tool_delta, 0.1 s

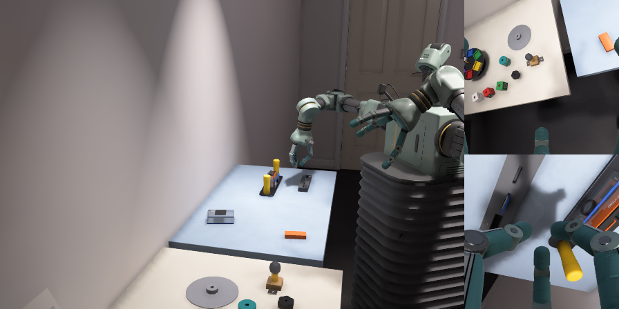R 274 578 1800, -15 99 6, -95 -16 26, 23, tips 0 -19 146, 16 10 147, -17 10 147. L 358 306 1131, -77 63 4, 7 2 100, 142, tips 0 82 147, 71 -41 147, -71 -41 147. Base. Camera 1483, 0 29 96, 100 1 0

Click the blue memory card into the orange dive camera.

R485463505510500501499i500500500m500500500 L500500500 B500500500
